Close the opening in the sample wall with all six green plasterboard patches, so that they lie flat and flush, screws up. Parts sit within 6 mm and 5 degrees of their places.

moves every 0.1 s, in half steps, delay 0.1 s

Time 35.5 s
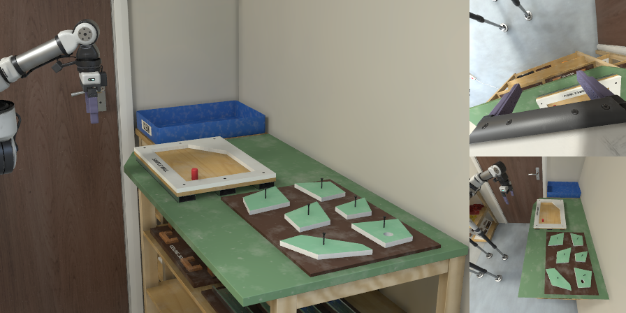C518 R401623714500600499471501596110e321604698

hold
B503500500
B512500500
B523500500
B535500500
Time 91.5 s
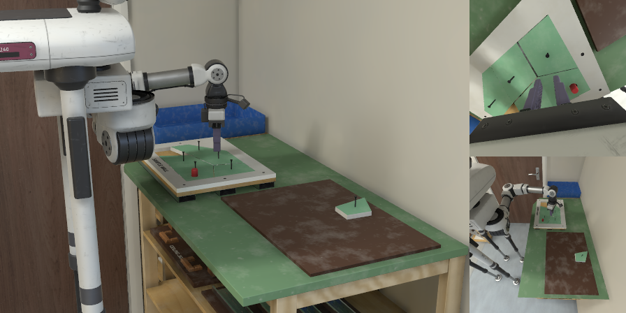C518 R489656743500600500504500400024e401608724

R587500441500496498500
R587500441500496500500
R587500441500496500500
R587500441500496498500
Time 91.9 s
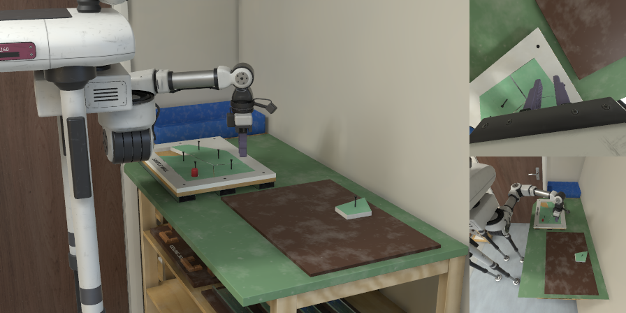C518 R508656730500600500507500400024e417606729

R587500441500496498500
R587500441500496500500
R587500441500496500500
R587500441500496498500
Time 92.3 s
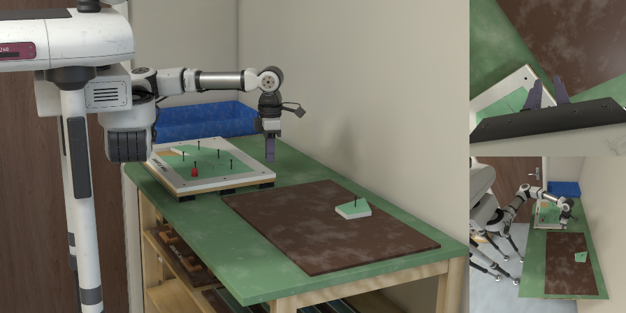C518 R527656717500600500510500400024e437604731

R587500441500496498500
R587500441500496500500
R587502441500496500500
R585502441500496498500
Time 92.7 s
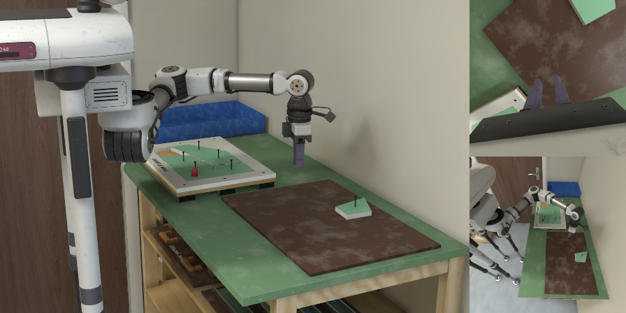C518 R546656704500600500513500401024e459603728

R585502443500496498500
R587506443500496500500
R585512441500496500500
R577520445
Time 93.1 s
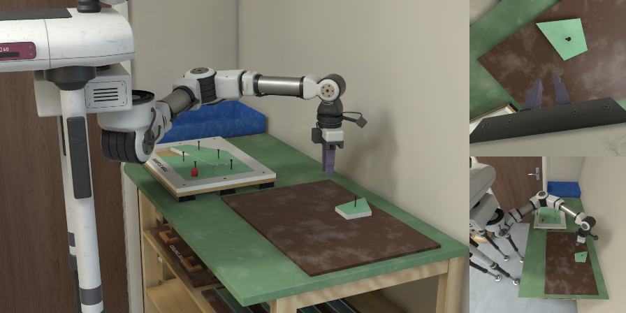C518 R565657691499600500516500401024e479603720

R567526454
R546528469
R523528485
R508520496
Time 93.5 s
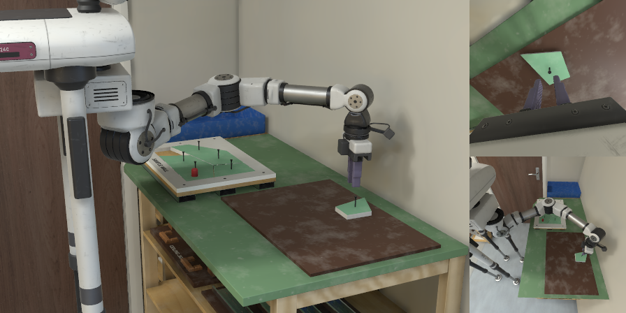C518 R579662681499600500517500402024e494606711

R504512498
hold
R500502500
hold
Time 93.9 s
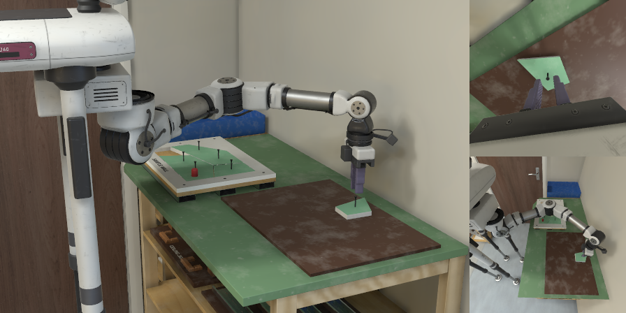C518 R581665680500600500517500402024e495608710

hold
R498516500
R498530500
R498536502502500500500
R500532502
